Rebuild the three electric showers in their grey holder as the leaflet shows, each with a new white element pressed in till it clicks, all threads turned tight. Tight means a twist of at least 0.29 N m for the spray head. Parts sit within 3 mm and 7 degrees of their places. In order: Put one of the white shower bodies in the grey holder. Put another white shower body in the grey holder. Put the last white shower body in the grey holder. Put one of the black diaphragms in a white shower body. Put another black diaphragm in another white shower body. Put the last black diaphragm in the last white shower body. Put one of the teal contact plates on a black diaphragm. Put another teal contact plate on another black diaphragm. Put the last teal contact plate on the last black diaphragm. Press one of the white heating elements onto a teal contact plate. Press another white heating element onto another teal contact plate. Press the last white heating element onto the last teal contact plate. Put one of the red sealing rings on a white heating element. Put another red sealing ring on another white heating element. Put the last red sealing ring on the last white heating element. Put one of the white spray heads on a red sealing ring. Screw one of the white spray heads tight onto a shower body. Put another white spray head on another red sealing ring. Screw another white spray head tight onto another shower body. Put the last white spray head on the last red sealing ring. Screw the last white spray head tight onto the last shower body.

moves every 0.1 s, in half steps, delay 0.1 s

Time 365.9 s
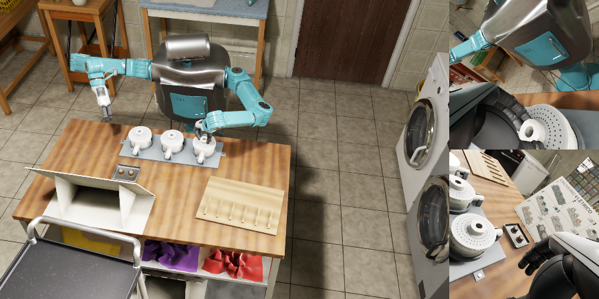C545 R373814615500600500528500404046t515516624i521577625m504577625e328797691 L482829592500600500562500421031t518477625i521429626m503433624e545807611

Lt500505500i499495500m500495500
Lt498509499i500492499m501489500
Lt497506500i501495500m501491501
Lt497503500m501495501
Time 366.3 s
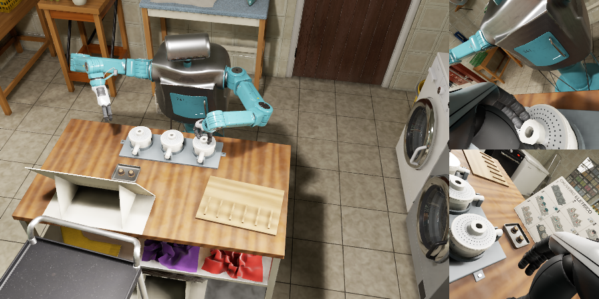C545 R373814615500600500528500404046t515516624i521577625m504577625e328797691 L482829592500600500562500421044t518483624i520423625m504425625e545807611

R497500499 L500498500t498501500i501499500m500498500
R481496504 L502484499t499506500i500494500m500493500
R461492507 L504466499t499512500i500488500m500488500e499476503
R438486512 L522454497500504500500t499517500i500484500m500484500
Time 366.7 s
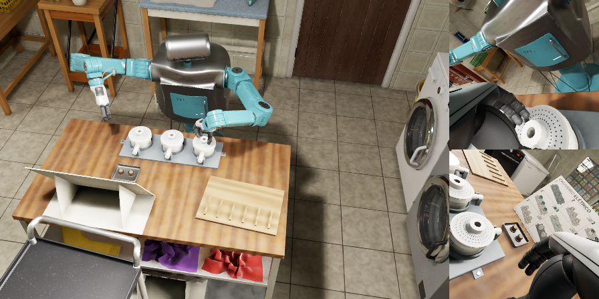C545 R369813616500600500528500404046t515516624i521577625m504577625e328798693 L482826592500600500562500421058t516489625i521416626m504416625e545805611

R421480513 L544450494500506500500t500514500i500487500m500487500
R414480513 L567450488500510500500e522462514
R419482513 L580452486499514498500e532444524
R438486512 L579456487499514498500t500501500e530422533
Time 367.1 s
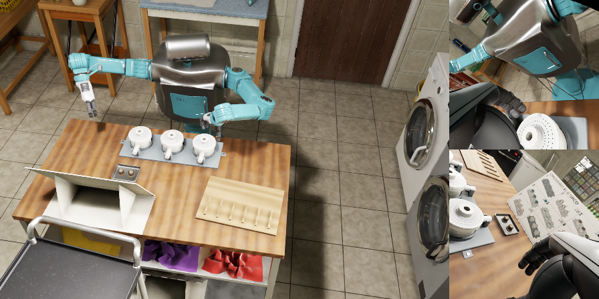C545 R352809618501600500528500404046t515516624i521577625m504577625e327801698 L495815590500600500556500417085t515503624i521403626m504404625e549796614

R459490507e501500504 L570462488500512500500e523408540
R476494504e499498503 L558468492500508500500e511414541
L544476494e502430535
R497500499 L527488493e494454519
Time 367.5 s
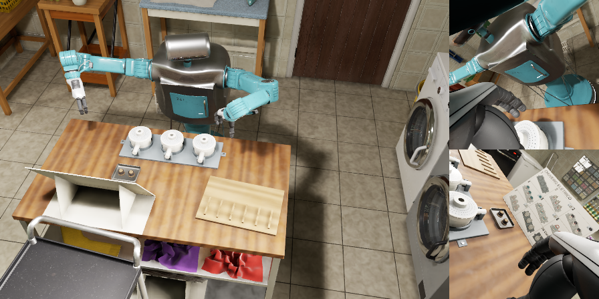C545 R346808620500600500529500404046t515516624i521577625m504577625e327801699 L507809589499600500550501414085t515503624i521403626m504404625e552782620

L512496496
hold
L500500500
hold
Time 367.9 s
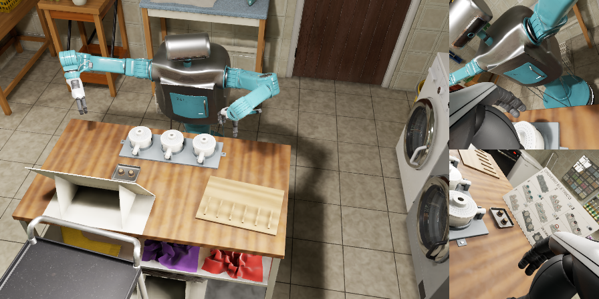C545 R346808619500600500528500404046t515516624i521577625m504577625e327801699 L509808588500600500551500414085t515503624i521403626m504404625e551776623

hold
hold
hold
hold
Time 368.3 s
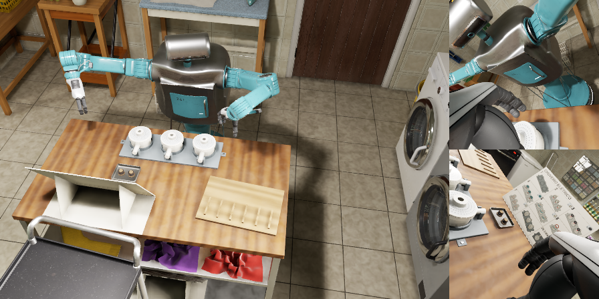C545 R346808619500600500528500404046t515516624i521577625m504577625e327801699 L509808588500600500551500414085t515503624i521403626m504404625e551776623

hold
hold
hold
hold
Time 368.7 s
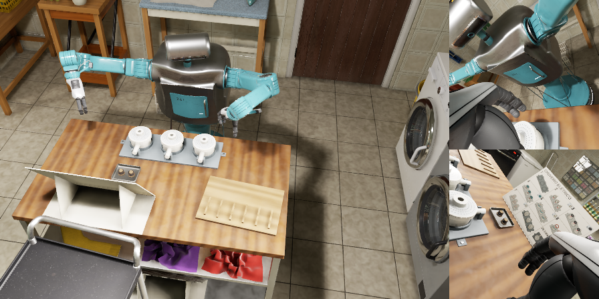C545 R346808619500600500528500404046t515516624i521577625m504577625e327801699 L509808588500600500551500414085t515503624i521403626m504404625e551776623

done
